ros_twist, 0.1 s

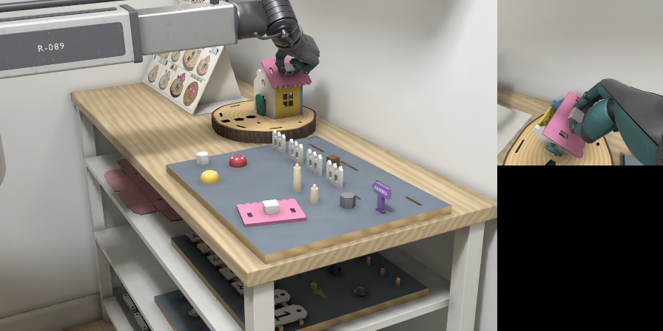R 804 69 153, -1 65 -76, 100 0 -2, 19, tips 16 30 122, 24 64 123, 7 64 123, -8 29 64, -17 31 57. Base. Camera 16 -1266 505, 42 83 -36, 89 -46 -3

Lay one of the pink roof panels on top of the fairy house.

twist: {linear: {x: 0.000, y: 0.004, z: -0.005}, angular: {x: 0.00, y: 0.00, z: 0.00}}
gripper: {position: 0.004}
thumb: {thumb_x: 0.000, thumb_y: 0.000, thumb_z: 0.000}
index: {index_x: 0.000, index_y: 0.000, index_z: 0.000}
middle: {middle_x: 0.000, middle_y: 0.000, middle_z: 0.000}
ring: {ring_x: 0.000, ring_y: 0.000, ring_z: 0.000}
little: {little_x: 0.000, little_y: 0.000, little_z: 0.000}
cmd_vel: {linear: {x: 0.000, y: 0.000}, angular: {z: 0.00}}
